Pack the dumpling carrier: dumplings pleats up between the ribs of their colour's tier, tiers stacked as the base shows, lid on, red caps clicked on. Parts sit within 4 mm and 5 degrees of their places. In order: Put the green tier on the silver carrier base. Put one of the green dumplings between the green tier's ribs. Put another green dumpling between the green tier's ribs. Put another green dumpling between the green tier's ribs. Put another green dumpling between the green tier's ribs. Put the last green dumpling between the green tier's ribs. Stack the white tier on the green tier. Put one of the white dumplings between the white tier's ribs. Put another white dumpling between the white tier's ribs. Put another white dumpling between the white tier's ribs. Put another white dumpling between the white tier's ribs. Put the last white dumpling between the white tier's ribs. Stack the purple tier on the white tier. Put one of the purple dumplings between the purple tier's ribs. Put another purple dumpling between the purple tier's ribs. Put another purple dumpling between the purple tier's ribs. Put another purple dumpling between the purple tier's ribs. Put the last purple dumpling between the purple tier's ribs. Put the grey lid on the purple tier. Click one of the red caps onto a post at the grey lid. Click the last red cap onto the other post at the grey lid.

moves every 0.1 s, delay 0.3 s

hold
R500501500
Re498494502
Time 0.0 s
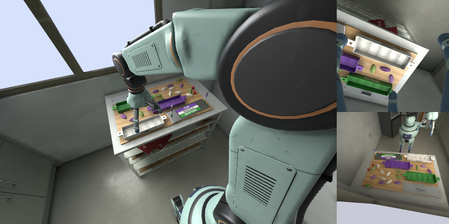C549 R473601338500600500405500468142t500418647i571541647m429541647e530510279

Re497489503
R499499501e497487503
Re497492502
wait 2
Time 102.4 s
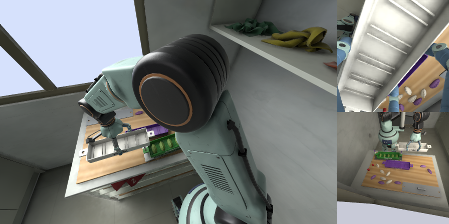C549 R447627324499600500469500595108t500428646i549530647m451531647e510519285

R552486517
R551485517
R551485517500499499500i497492500
R550488517
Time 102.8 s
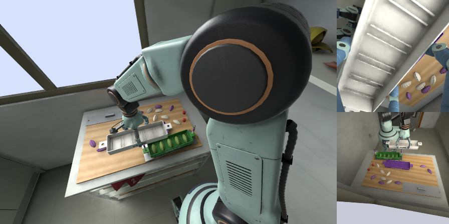C549 R469621331499600500468500595108t500428646i549530647m451531647e524512283

R549496516
R545506515
R535524512500499499500
R525539509
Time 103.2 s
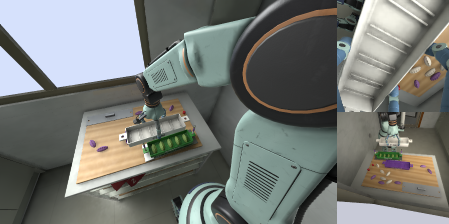C549 R491617338499600500467500594109t500428646i549530647m452531647e535508279

R514542505
R507537502
R503527500
R501517500t499515502i498492500
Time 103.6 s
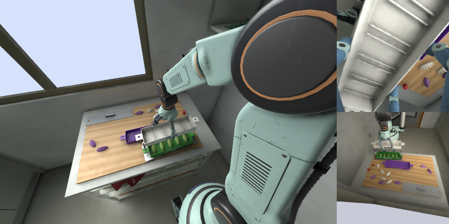C549 R503631341499600500466500594109t500428646i549530647m452531647e534510285

R500507500
hold
R500499500
hold
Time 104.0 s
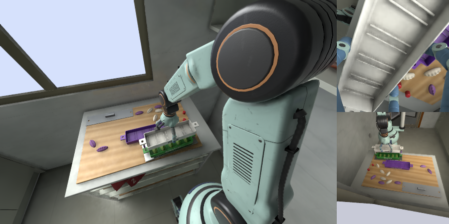C549 R503639342500600500466500594109t500428646i549530647m452531647e532513290

R500500500
R500502500
R500505500501500500500
R500506500
R500507500
R500507500
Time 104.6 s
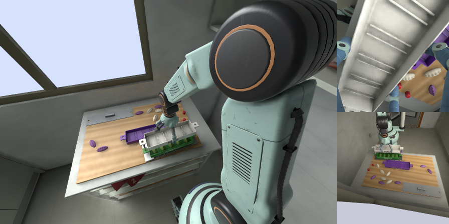C549 R503640342500600500466499594109t500428646i549530647m452531647e531513291

R500506500
hold
hold
hold
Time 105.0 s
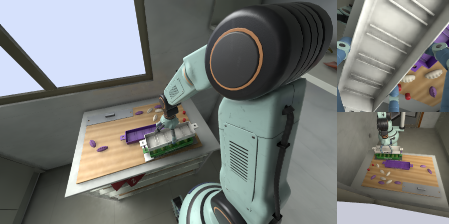C549 R503644342500600501466499594109t500428646i549530647m452531647e530515293

R500504499
R500511499
R500518500
R500523501
